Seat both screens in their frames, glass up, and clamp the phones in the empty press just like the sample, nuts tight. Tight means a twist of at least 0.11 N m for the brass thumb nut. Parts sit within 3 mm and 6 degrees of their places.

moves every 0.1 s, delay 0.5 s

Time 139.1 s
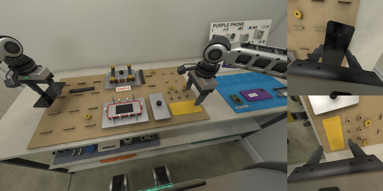C550 R557599328500600500483500599080e616541287 L400597331500600500400500506071e383542261 E490550

L561498492500529500500e524502527
L561498491500530499500e527502527
L560498491499530499500
L558498492500528500500
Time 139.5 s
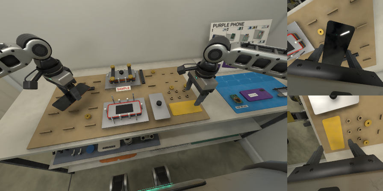C550 R557599328500600499483501599080e616541287 L427596327500600500413500550071e387543267 E490550

L553500493500526500500
L538509495500519500500
L522518497500510499500
L509521498500504499500
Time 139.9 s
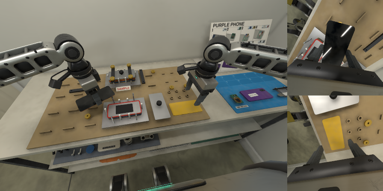C550 R557599328500600499483501599080e616541287 L454595323500600500445500583071e397543279 E490550

L502518499
L500512500
L500506500
L500502500
